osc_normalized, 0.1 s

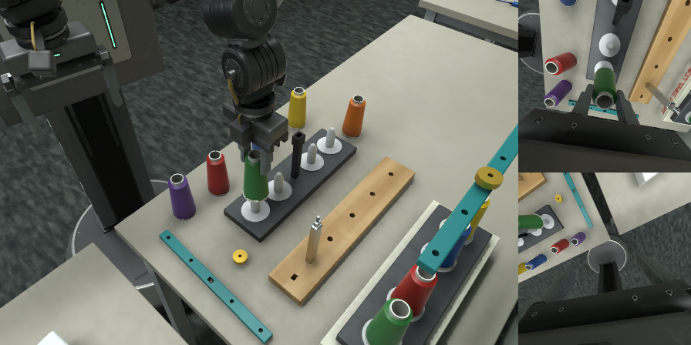R 382 -60 332, 0 0 -100, 0 -100 0, 110. L 501 183 178, 0 0 -100, 98 22 0, 39. Base. Camera 924 -99 715, -55 38 -75, 57 82 0

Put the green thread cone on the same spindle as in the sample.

[0.000, 0.000, 0.000, 0.000, 0.000, 0.000, -1.00, -0.003, -0.004, -0.045, 0.000, 0.000, 0.000, 0.48, 0.000, 0.000, 0.000]
